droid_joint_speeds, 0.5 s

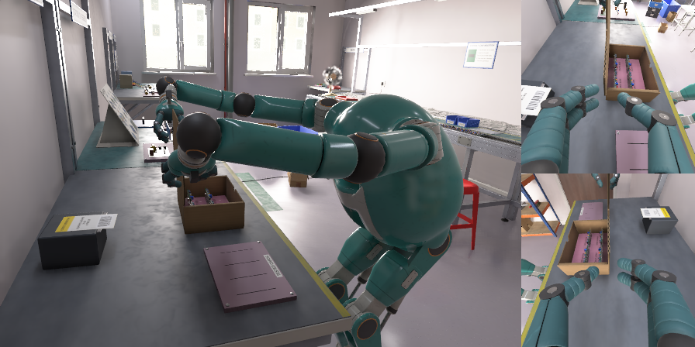R joints 106 62 -52 49 132 -90 17, 656 -197 189, 1 82 -57, 100 0 1, 26, tips 0 -22 145, 12 21 146, -12 21 146. L joints 109 60 -61 44 -42 90 -167, 662 189 179, -2 -81 -58, -100 2 0, 26, tips 0 22 146, 12 -21 147, -12 -21 147. Torso joints 364. Base. Camera 758 954 440, -31 -90 -31, -95 32 4

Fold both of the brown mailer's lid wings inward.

[-0.15, -0.05, 0.02, 0.22, -0.04, 0.26, 0.08, 0.79, 0.000, 0.000, 0.000, 0.000, 0.000, 0.000, 0.000, 0.000, 0.000, -0.07, -0.09, 0.00, 0.12, -0.03, -0.18, 0.04, 0.79, 0.000, 0.000, 0.000, 0.000, 0.000, 0.000, 0.000, 0.000, 0.000, 0.000, 0.000, 0.000, 0.000]
